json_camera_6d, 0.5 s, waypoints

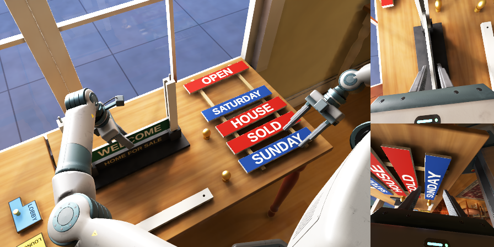R 396 45 1079, -60 70 38, 47 69 -55, 73. L -201 59 1031, 31 44 84, 48 69 -54, 34. Base. Camera 951, -2 -61 -79
{"right": {"position": [0.396, 0.045, 1.079], "rotation": [0.649, 0.153, 0.745, 0.466, 0.694, -0.549], "gripper": 0.073}, "left": {"position": [-0.201, 0.059, 1.031], "rotation": [0.817, -0.577, -0.002, 0.484, 0.687, -0.542], "gripper": 0.034}, "base": [0.000, 0.000, 0.000]}

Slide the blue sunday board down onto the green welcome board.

{"right": {"position": [0.382, 0.075, 1.108], "rotation": [0.649, 0.153, 0.746, 0.466, 0.694, -0.548], "gripper": 0.073}, "left": {"position": [-0.203, 0.039, 1.002], "rotation": [0.838, -0.546, -0.006, 0.461, 0.715, -0.526], "gripper": 0.034}, "base": [0.000, 0.000, 0.000]}
